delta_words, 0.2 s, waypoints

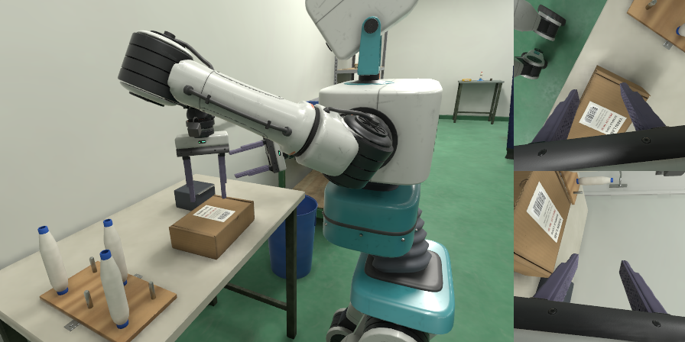R -85 308 958, -95 16 -27, -19 -98 9, 71. L -144 320 733, 0 100 0, -99 0 -17, 70. Base. Camera 515, -1 33 94, 100 4 0

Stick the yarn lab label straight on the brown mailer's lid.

done
